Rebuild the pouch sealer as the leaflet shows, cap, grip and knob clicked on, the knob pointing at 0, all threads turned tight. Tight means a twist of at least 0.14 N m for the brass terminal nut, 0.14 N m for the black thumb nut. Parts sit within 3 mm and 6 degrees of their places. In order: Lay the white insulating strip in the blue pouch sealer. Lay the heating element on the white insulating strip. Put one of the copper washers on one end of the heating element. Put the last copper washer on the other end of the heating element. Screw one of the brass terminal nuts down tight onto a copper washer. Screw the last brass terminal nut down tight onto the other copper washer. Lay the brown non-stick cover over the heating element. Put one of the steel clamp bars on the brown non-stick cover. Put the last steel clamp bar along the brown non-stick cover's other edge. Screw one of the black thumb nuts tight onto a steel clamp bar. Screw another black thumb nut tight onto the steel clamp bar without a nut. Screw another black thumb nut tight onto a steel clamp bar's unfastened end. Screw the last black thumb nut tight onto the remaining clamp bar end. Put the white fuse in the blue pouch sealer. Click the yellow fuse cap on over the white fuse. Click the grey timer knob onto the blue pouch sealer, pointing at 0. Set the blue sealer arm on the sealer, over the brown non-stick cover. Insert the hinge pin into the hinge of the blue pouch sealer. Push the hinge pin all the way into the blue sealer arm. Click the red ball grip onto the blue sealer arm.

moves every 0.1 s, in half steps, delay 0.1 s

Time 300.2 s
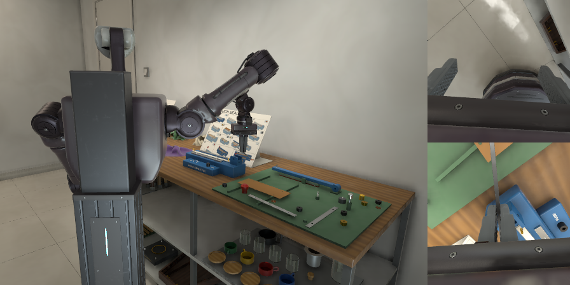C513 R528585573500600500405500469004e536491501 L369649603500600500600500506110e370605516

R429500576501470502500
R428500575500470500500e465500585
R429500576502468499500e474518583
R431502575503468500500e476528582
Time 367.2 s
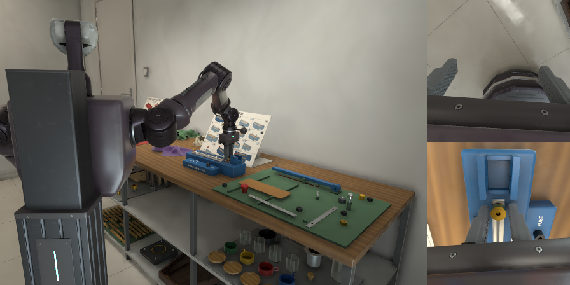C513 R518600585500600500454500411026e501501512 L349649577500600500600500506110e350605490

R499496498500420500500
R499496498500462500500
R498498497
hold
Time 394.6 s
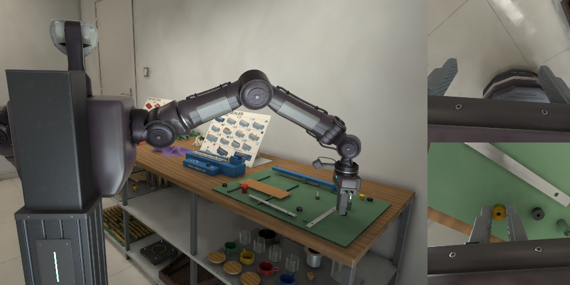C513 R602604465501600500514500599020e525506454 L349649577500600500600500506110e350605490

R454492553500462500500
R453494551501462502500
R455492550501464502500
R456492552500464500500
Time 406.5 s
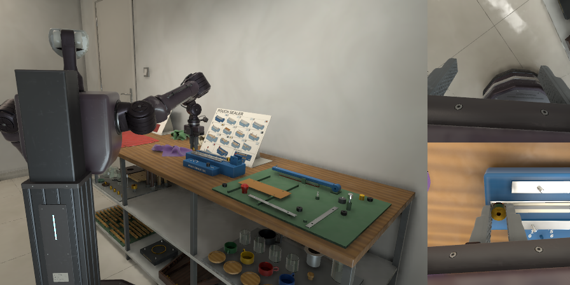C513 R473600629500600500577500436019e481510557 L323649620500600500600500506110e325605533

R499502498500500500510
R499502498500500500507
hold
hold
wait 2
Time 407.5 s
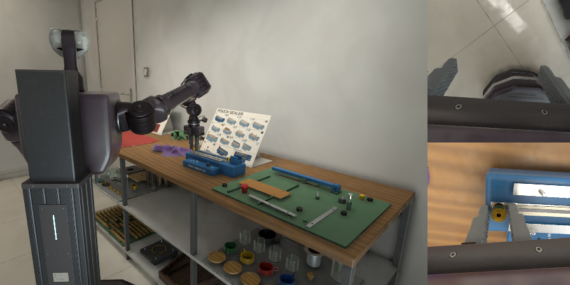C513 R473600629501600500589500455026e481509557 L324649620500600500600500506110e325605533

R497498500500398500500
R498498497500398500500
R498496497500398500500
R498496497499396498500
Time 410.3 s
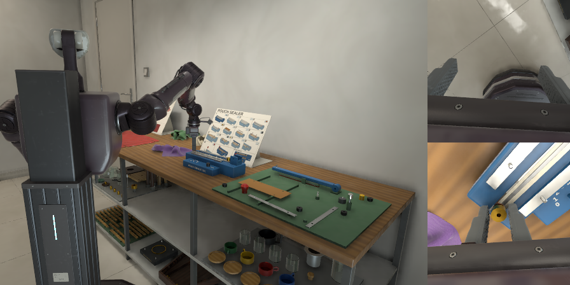C513 R473600629500600500509500400026e474500556 L324649620500600500600500506110e325605533

hold
R498498497500500500474
R498498497
hold
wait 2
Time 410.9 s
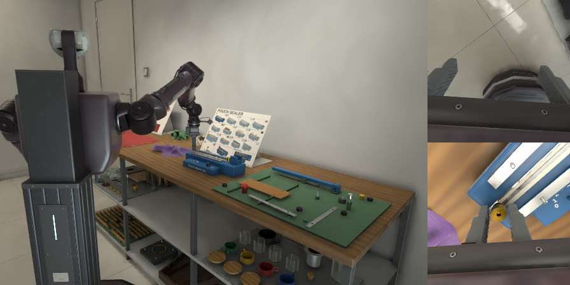C513 R473600629500600500510500400019e474500556 L323649620500600500600500506110e325605533

hold
R499498498502508499500e502510506
R499498498502544499500e509518506
R499498498500582500500
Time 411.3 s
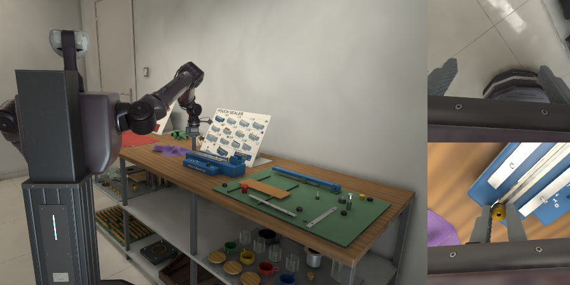C513 R473600629500600500495500400019e475502556 L323649620500600500600500506110e325605533

R499498498500600500500
R498498497500604500500
R498498497500604500500
R498498497500602500500e514526505
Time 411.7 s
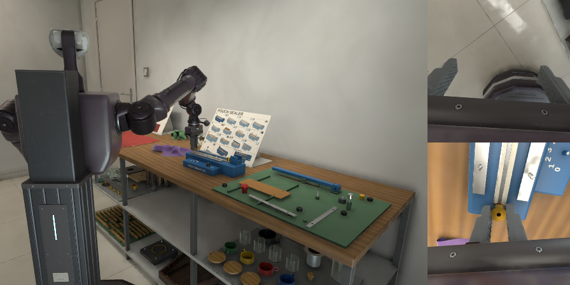C513 R473600629500600500434500425019e478506557 L324649620500600500600500506110e325605533

R498498497500602500500
R498498497502604499500
R498498497502604499500e501510504
R498498497500602500500e495502504
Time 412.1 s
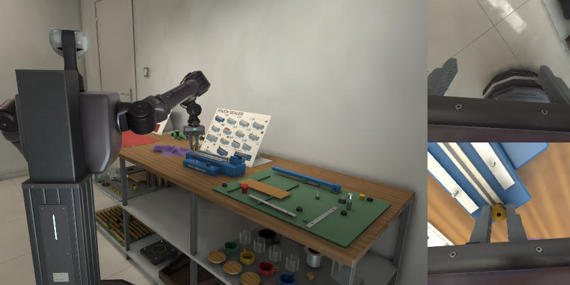C513 R473600629500600500400500504019e481509557 L324649620500600500600500506110e325605533

R498498497500602500500
R498498497500604500500e494500505
R498498497502604499500
R498498497502602499500e497500502
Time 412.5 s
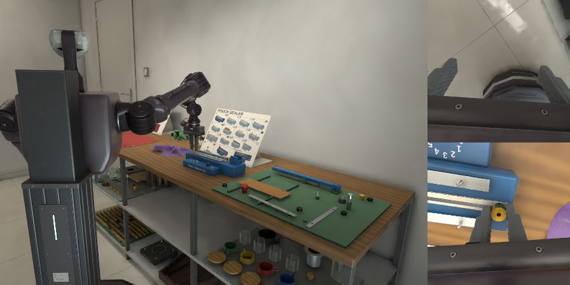C513 R473600629500600500425500566019e481509557 L324649620500600500600500506110e325605533

R498498497500602500500
R496498498500604500500e493502508
R496498498501604502500e492498506
R496498498501602502500
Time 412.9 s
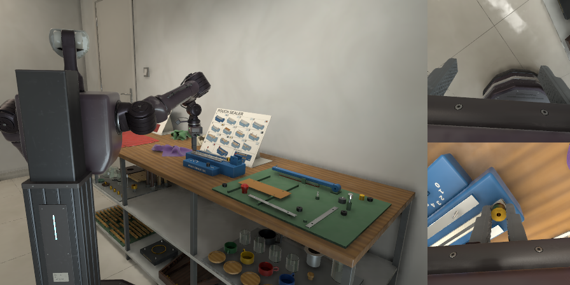C513 R473600629501600500494500600019e481509557 L324649620500600500600500506110e325605533

R496498498500604500500e496504505
R498498497500604500500
R499498498502602499500e494498505
R499498498502602499500
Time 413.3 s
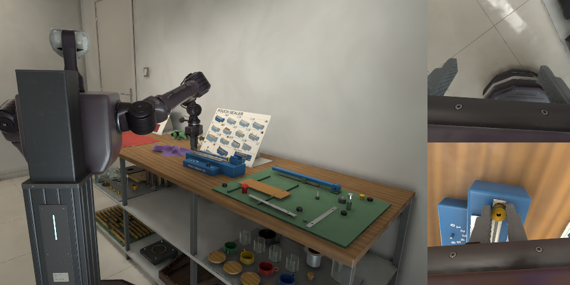C513 R473600629500600500573500569019e481509557 L324649620500600500600500506110e325605533

R499498498502604499500e494500505
R497498500501604502500
R497498500503604500500e496502505
R499498498502604499500e494496505
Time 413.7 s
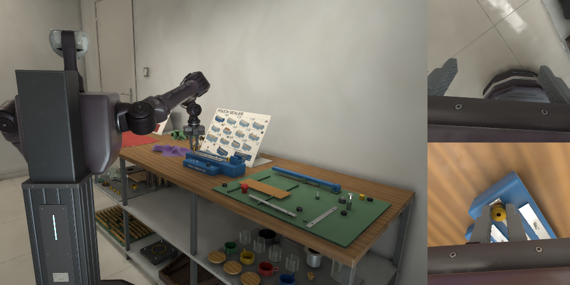C513 R473600629500600500600500506019e481510557 L323649620500600500600500506110e325605533

R499498498500604500500
R499496498500596500500
R499496498502560499500
hold
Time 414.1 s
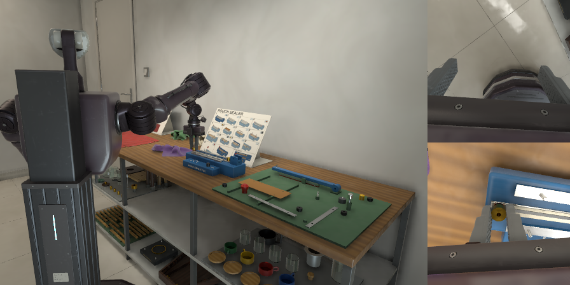C513 R473600629500600500579500439019e482511557 L324649620500600500600500506110e325605533

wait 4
R497496500
hold
hold
R497496500500500500510
R497496500500500500507
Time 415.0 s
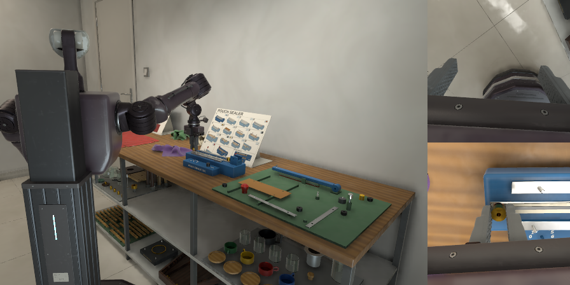C513 R473600629500600499577499436019e481511557 L324649620500600500600500506110e325605533

hold
hold
R499496498
hold
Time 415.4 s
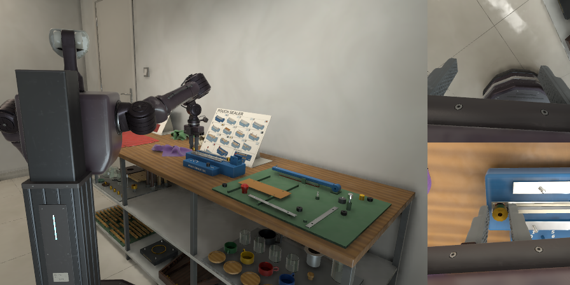C513 R473600630500600500577500436026e481511557 L323649620500600500600500506110e325605533

R499498496500478500500
R498498497500436500500
R498498497500406500500
R498498497500398500500
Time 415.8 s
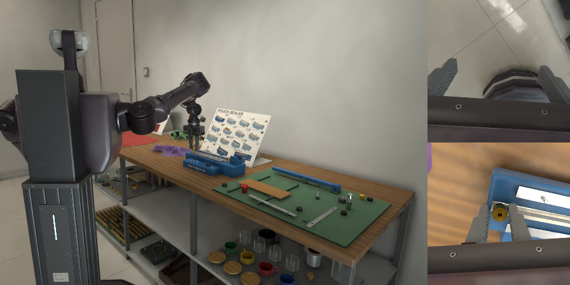C513 R473600630500600500596500473026e480509557 L323649620500600500600500506110e325605533

R499498498502396499500
R498498497500396500500
R498496497500398500500
R499496498500398500500
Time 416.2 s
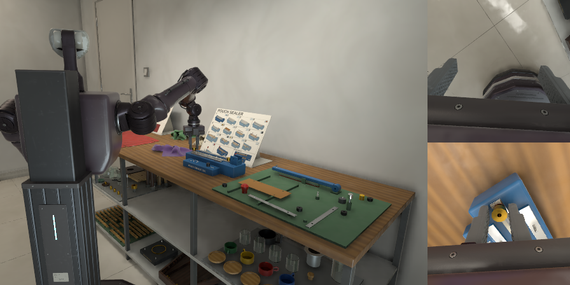C513 R473600630500600500582500557026e477504557 L324649620500600500600500506110e325605533

R499498498500396500500
R498498497502396499500e489494505
R498498497502398499500e498504504
R500498497500398500500e499506506
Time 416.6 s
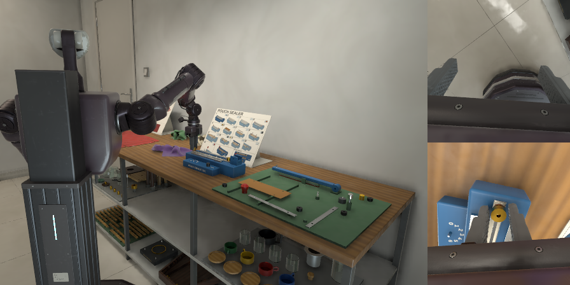C513 R473600629500600500517500598026e476502556 L324649620500600500600500506110e325605533

R500498497499398498500e495504506
R498498497499398498500e493502508
R498498497500396500500e495502506
R499498498500396500500e498504504
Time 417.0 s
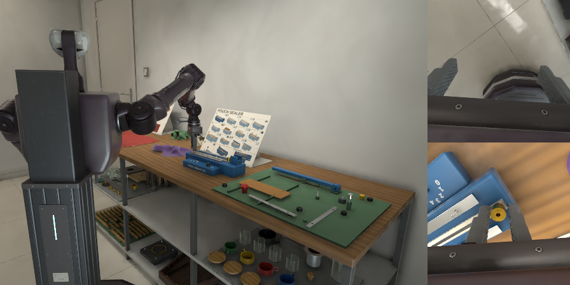C513 R473600629500600500451500587026e475502557 L323649620500600500600500506110e325605533

R499498496500396500500e498504504
R498498497500398500500e496502505
R499496498500398500500e495502506
R499498498500396500500e495504506
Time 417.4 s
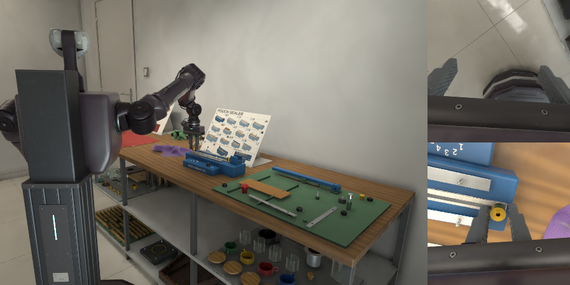C513 R473600629500600500404500527026e475502557 L324649620500600500600500506110e325605533

R499498498500396500500e495502504
R499498498500396500500e496504505
R499496498500398500500e499506506
R500498497500398500500
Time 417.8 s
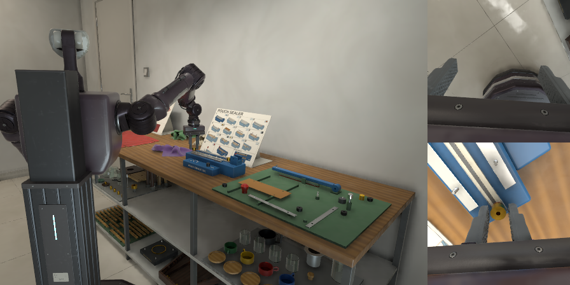C513 R473600629500600500418500443026e476502557 L324649620500600500600500506110e325605533

R498498497500396500500e494500505
R498496497502396499500e499508506
R499498498500398500500
R499498498500398500500e481490509
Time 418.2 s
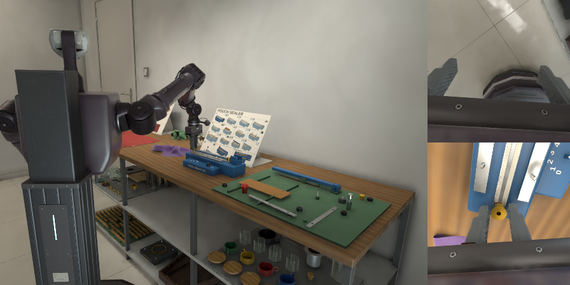C513 R473600629500600500473500404026e475501557 L324649620500600500600500506110e325605533

R497496500500420500500
R498498497500462500500
R499498496500490500500
hold
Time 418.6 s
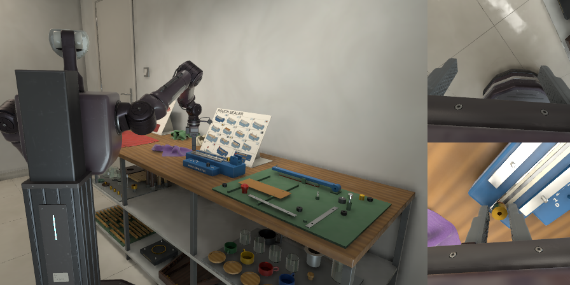C513 R473600629500600500510500400026e473499557 L323649620500600500600500506110e325605533

R499498498
R499498498502502499474
hold
R498498497500500500500
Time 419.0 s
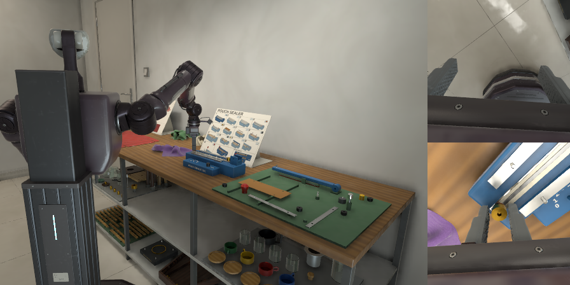C513 R473600629500600501509500400026e473499556 L324649620500600500600500506110e325605533

hold
R499498498
hold
R499498498500524500500
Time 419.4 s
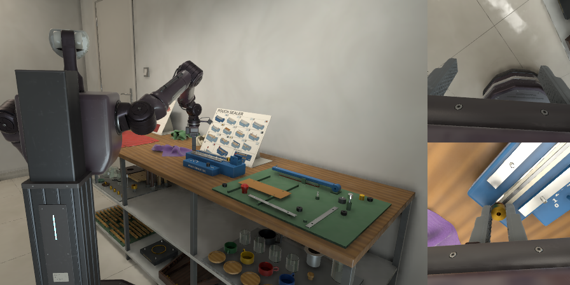C513 R473600629500600500507500400019e473499557 L323649620500600500600500506110e325605533

R499498498500564500500
R499498498500594500500
R499498498500602500500e516528505
R499498498500604500500
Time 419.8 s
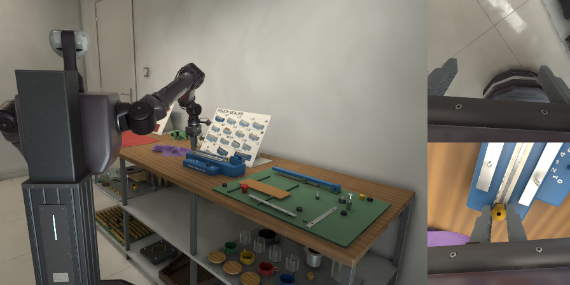C513 R473600629500600500442500419019e476503557 L323649620500600500600500506110e325605533

R499498498500604500500
R499498498500602500500
R498496497502602499500
R498496497502604499500e512524506
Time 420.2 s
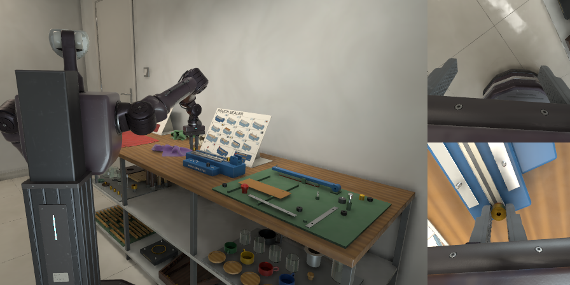C513 R473600629500600500403500474019e479507557 L324649620500600500600500506110e325605533

R496496498500604500500e505516506
R496496498500604500500
R496496498502602499500e494502505
R496496498502602499500
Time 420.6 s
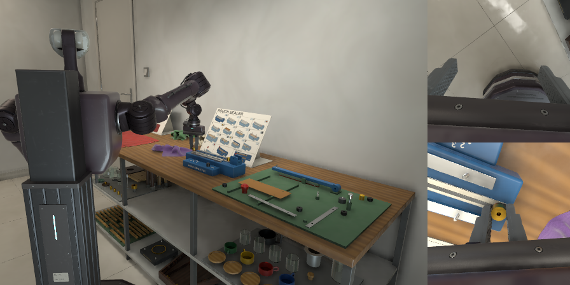C513 R473600629500600500414500550019e481509557 L324649620500600500600500506110e325605533

R496496498500602500500e494500505
R496496498501604502500
R496496498501604502500e495500506
R496496498501604502500e492496506
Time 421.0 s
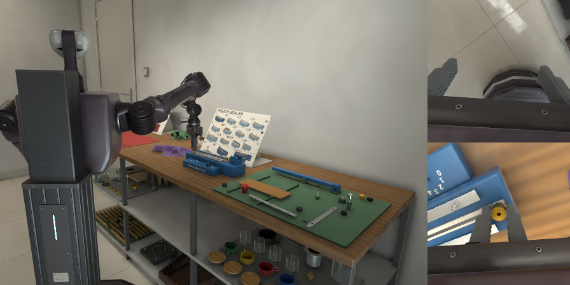C513 R473600629500600500484500599019e481509557 L324649620500600500600500506110e325605533

R496496498502602499500
R496496501502602499500e495504506
R496496501501604502500
R496496501501604502500e495502506
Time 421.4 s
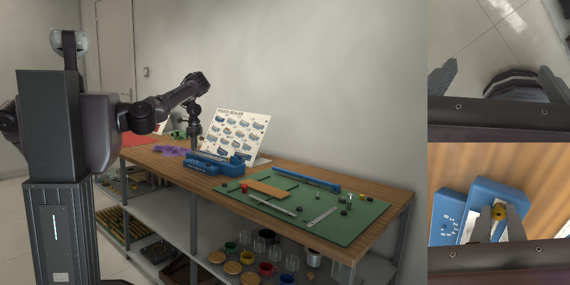C513 R473600629501600500550500586019e481510557 L324649620500600500600500506110e325605533

R496496501503602500500e494496505
R496496501503602500500e495498504
R497496500503604500500
R497496500503604500500e498502504
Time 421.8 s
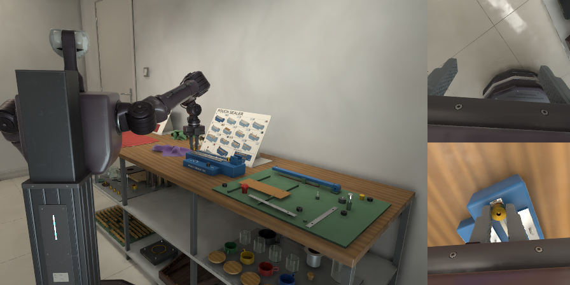C513 R473600629500600500599500516019e481510557 L324649620500600500600500506110e325605533

R497496500503604500500e493498508
R497496500502602499500
R497496500502602499500
R497496500503580500500
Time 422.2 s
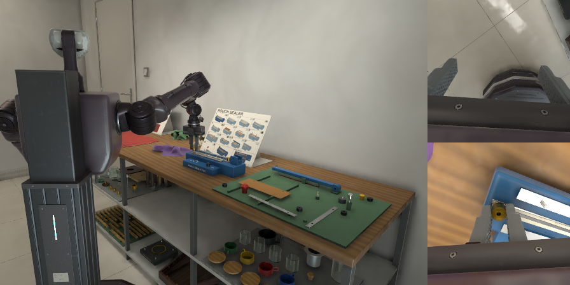C513 R473600629501600500587499450019e481511557 L324649620500600500600500506110e325605533

R498496501503540500500
hold
hold
R498496501500498500510
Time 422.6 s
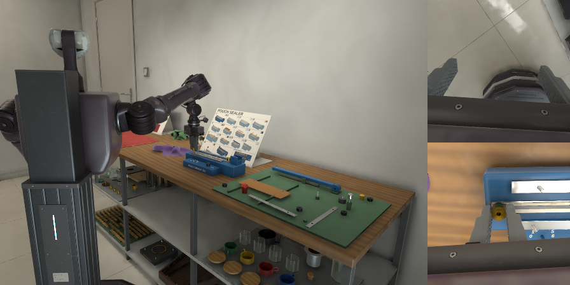C513 R473600629500600500577500436019e482511557 L323649620500600500600500506110e325605533

R498496501500498500507
hold
hold
hold
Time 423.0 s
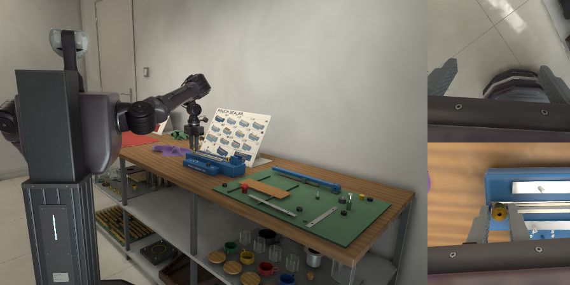C513 R473600630500600500577500436026e481511557 L323649620500600500600500506110e325605533

hold
R499498496500494500500
R498498497500456500500
R498498497500416500500
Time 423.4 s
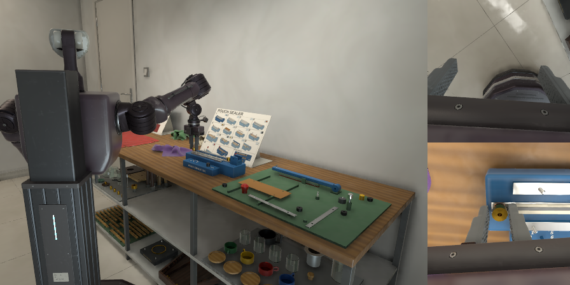C513 R473600630500600500590500456026e481511557 L324649620500600500600500506110e325605533

R498498497500400500500
R498498497500398500500
R499496498502398499500
R498498497500398500500
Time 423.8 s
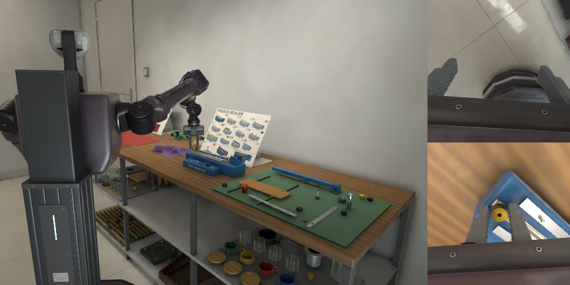C513 R473600630500600500598500521026e479506557 L323649620500600500600500506110e325605533

R498498497500396500500
R499498498500396500500
R498496497500396500500
R498496497502398499500e491494504
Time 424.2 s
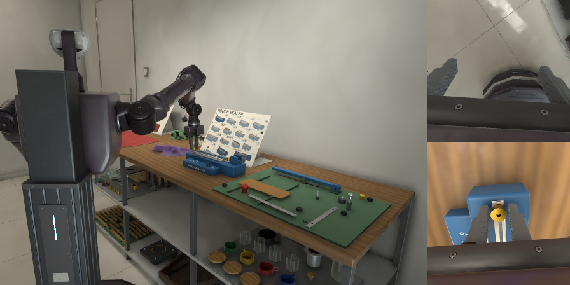C513 R473600629500600500545500589026e475502557 L324649620500600500600500506110e325605533

R499498498502398499500e498504504
R500500497500398500500e498506507
R499498496499396498500e493502508
R498496497499396498500e495502506
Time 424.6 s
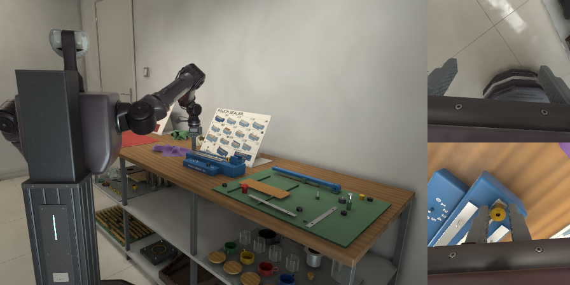C513 R473600629500600500468500595026e475502557 L324649620500600500600500506110e325605533

R498496497500398500500e498506507
R499498498500398500500e499506506
R499500498500396500500e496504505
R499498498500396500500e495502506
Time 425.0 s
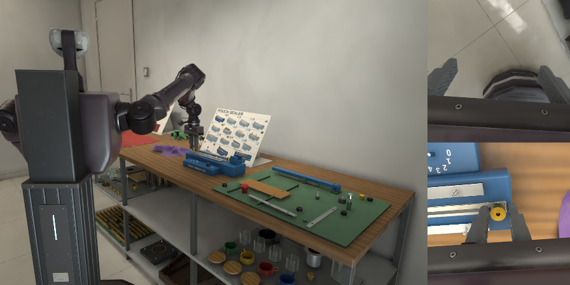C513 R473600629500600500416500554026e476502557 L324649620500600500600500506110e325605533

R498496497500396500500e495502504
R498496497500398500500e495502504
R499498498500398500500e495502506
R499498498500396500500e498504507
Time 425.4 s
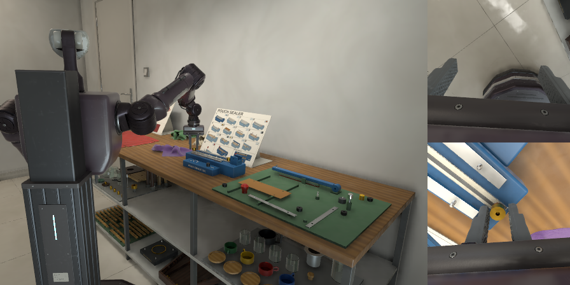C513 R473600629500600500405500469026e475502557 L324649620500600500600500506110e325605533

R500498497500396500500e495502506
R500498497500398500500e494500505
R499498498500398500500e495504506
R499498498500396500500e498506507
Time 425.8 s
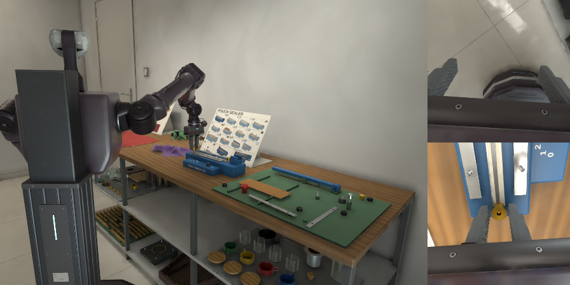C513 R473600629500600500446500416026e475502557 L323649620500600500600500506110e325605533

R499498498500396500500e494500505
R498498497500404500500
R498498497500442500500
R498496497502480499500
